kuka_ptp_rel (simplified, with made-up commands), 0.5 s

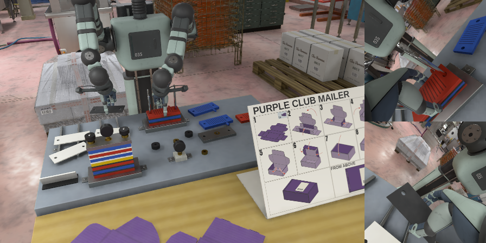R joints 140 3 -3 113 -14 -62 -158, 351 -212 84, 1 -1 -100, -96 29 -1, 57, tips 13 4 104, 20 74 105, 5 74 105, -8 35 48. L joints 121 -15 19 75 -26 -77 -131, 419 2 68, 1 0 -100, 100 0 1, 57, tips 12 -3 105, 20 -72 106, 5 -72 106, -8 -36 47. Torso joints 668. Base. Camera 1526 -210 648, -84 22 -49, 28 96 -4

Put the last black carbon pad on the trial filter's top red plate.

R: PTP_REL {A1 14.67, A2 21.31, A3 13.13, A4 5.22, A5 3.60, A6 8.20, A7 50.25}
R: GRIP(42.4)
R: SET_ring({ring_x 0.0, ring_y 0.9, ring_z -0.8})
L: PTP_REL {A1 2.61, A2 1.62, A3 1.89, A4 0.68, A5 -0.41, A6 -2.33, A7 1.32}
L: GRIP(68.6)
L: SET_thumb({thumb_x -0.1, thumb_y 4.8, thumb_z 0.0})
L: SET_index({index_x 0.0, index_y -6.0, index_z 0.0})
L: SET_middle({middle_x 0.0, middle_y -6.6, middle_z 0.0})
L: SET_ring({ring_x 0.0, ring_y 1.6, ring_z 5.6})
